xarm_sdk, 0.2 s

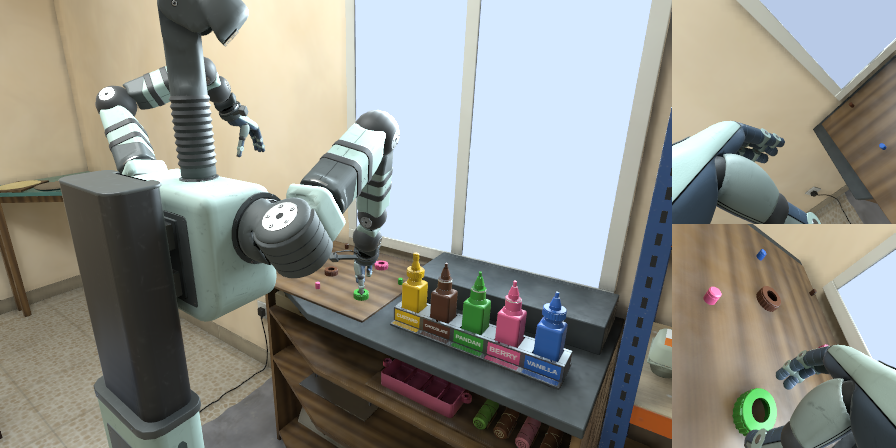R 500 -22 46, 0 0 -100, 78 62 0, 53, tips 12 7 105, 20 72 105, 6 72 106, -8 34 55. L 441 332 394, 0 0 -100, -99 -17 0, 81, tips 13 10 103, 18 -89 104, 3 -89 105, -11 -90 102. Base. Camera -377 -681 593, 72 61 -32, 64 -77 -2
right.set_servo_cartesian([500.1, -21.9, 45.5, 180.0, -0.3, 128.6])
right.set_gripper_position(559)
right.move_thumb(12.2, 6.6, 104.5)
right.move_index(19.9, 72.2, 105.2)
right.move_middle(5.8, 72.4, 105.7)
right.move_ring(-8.3, 34.3, 54.9)
left.set_servo_cartesian([440.7, 331.9, 393.6, 180.0, 0.1, -80.3])
left.set_gripper_position(850)
left.move_thumb(12.6, 10.3, 103.3)
left.move_index(17.7, -89.0, 104.3)
left.move_middle(3.4, -89.5, 105.3)
left.move_ring(-10.6, -90.1, 102.1)
base.move(0.0, 0.0, 0.0)

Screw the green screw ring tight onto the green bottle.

right.set_servo_cartesian([499.7, -23.9, 44.9, 180.0, -0.3, 128.6])
right.set_gripper_position(562)
right.move_thumb(11.8, 6.1, 104.6)
right.move_index(20.7, 72.8, 105.1)
right.move_middle(5.7, 72.6, 105.6)
right.move_ring(-8.6, 34.2, 54.5)
left.set_servo_cartesian([440.7, 331.6, 393.6, 180.0, 0.1, -80.3])
base.move(0.0, 0.1, 0.0)
